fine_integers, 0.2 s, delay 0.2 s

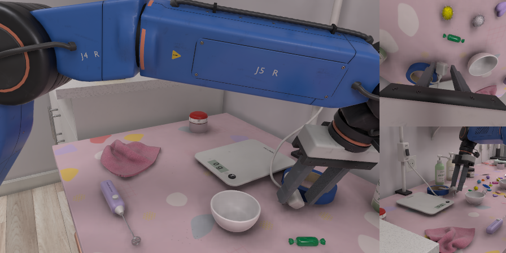R 517 -793 40, 29 27 -92, -39 91 14, 51. Camera 28 -692 365, 90 22 -38, 25 -97 2
51703,-79341,3984,-5220,27357,3014,5115

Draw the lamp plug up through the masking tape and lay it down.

51991,-79041,2945,-5217,27365,3023,1115
